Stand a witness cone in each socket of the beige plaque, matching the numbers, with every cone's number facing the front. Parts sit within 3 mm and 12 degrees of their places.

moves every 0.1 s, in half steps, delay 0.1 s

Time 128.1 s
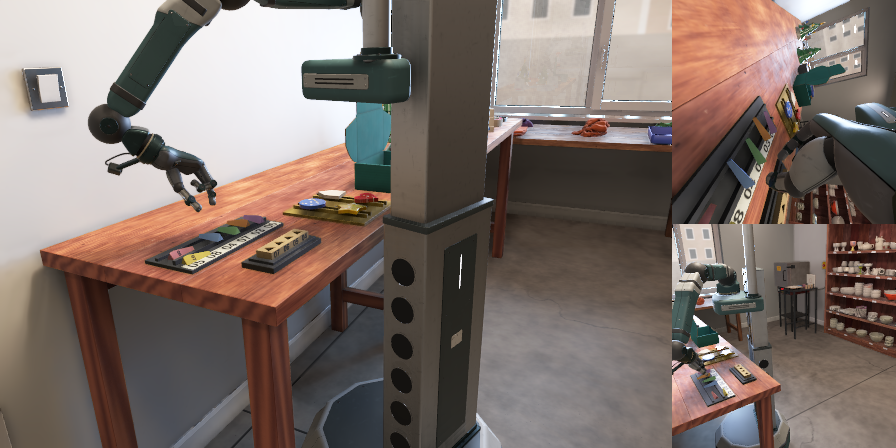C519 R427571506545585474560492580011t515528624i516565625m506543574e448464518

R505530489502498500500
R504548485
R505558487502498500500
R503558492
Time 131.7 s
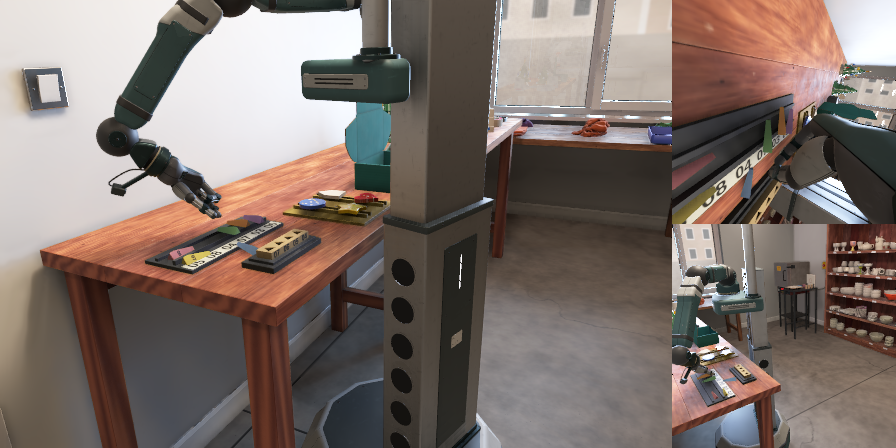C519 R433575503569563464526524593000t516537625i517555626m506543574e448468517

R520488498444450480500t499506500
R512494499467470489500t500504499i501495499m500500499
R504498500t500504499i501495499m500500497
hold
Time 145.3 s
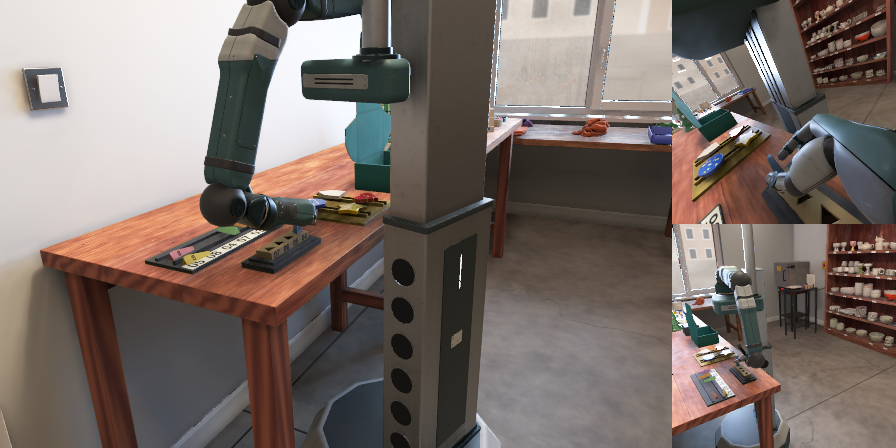C519 R477578498495546589600506502011t515528624i515566625m506544574e475475480

R499470470511508527500
R495468470516516539500
R486474479521528548500
R477484488526540556500
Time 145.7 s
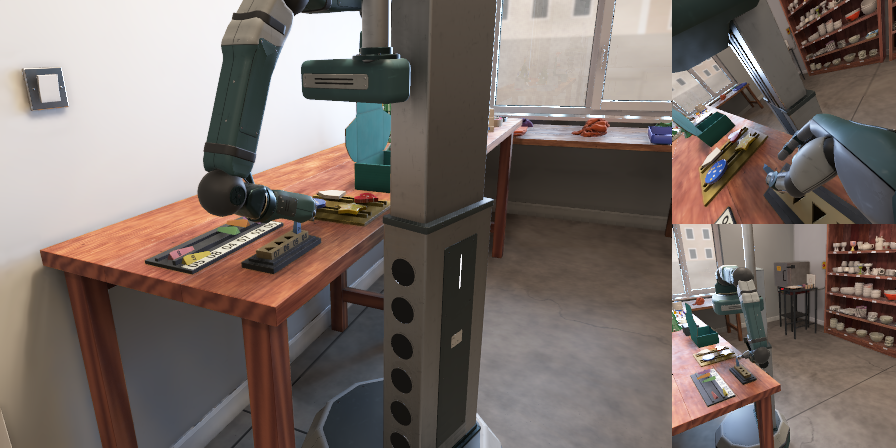C519 R476571492492538592597523498011t515528624i515566625m506544574e477471479

R468494501530548555500
R463502510534552553500
R459506516536556551500
R460506518535556549500
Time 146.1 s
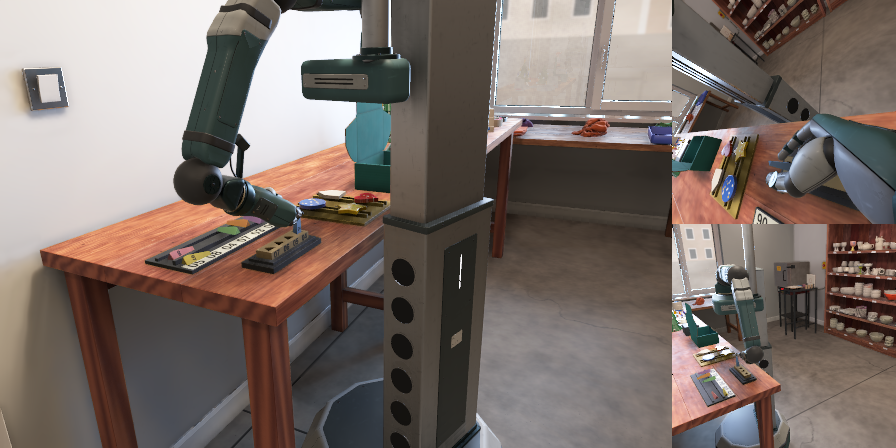C519 R471569492512518598577560479011t515528624i515566625m506544574e472470483

R460506520537558546500
R460506522537558546500
R462504524539558544500
R463502526541558542500
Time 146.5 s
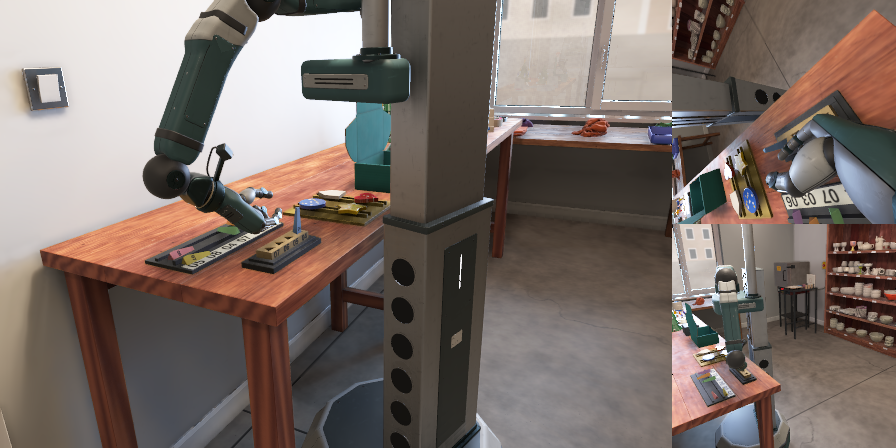C519 R464570495548503588541587474011t515528624i515566625m506544574e463472492

R463502528540560540500
R463502528542560538500
R465502530542560536500
R469502531544560534500
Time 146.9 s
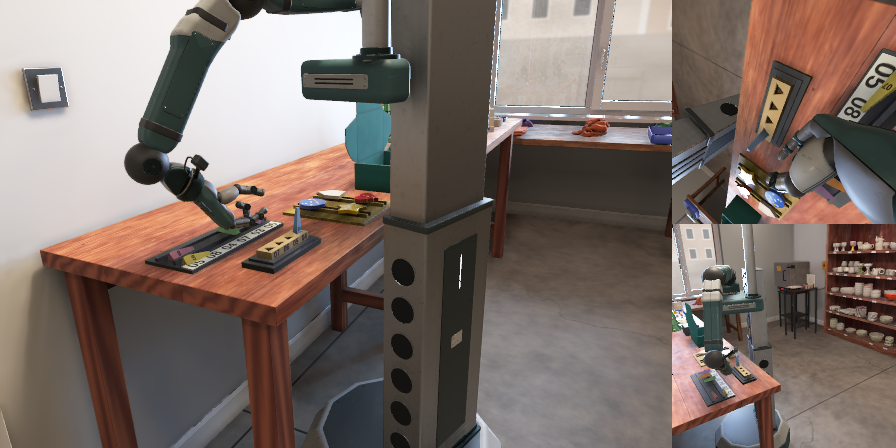C519 R457570500580500559506600492011t515528624i515566625m506544574e455470502

R469500533546560531500
R469500531546562531500
R471500531547560529500
R473502531547560527500
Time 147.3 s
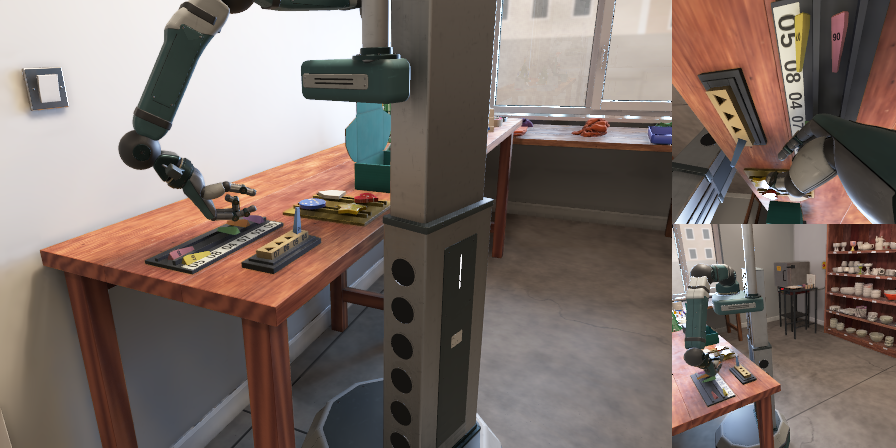C519 R451571506598508520487596526011t515528624i515566625m506544574e450466513

R477504527551560525500
R480506520553560523500
R483508514554558520500
R485510512556556518500
